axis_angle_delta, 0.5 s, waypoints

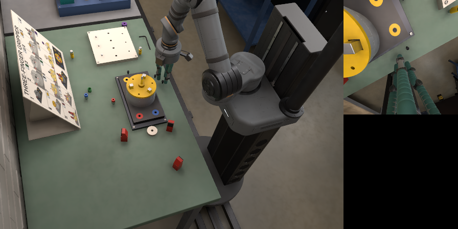R 268 -225 40, 0 0 -100, 20 -98 0, 25. Base. Camera 679 626 1138, -28 -49 -82, -93 33 12

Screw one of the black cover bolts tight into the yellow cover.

position: 0.1 0.1 -1.5
base: 0.0 0.0 0.0
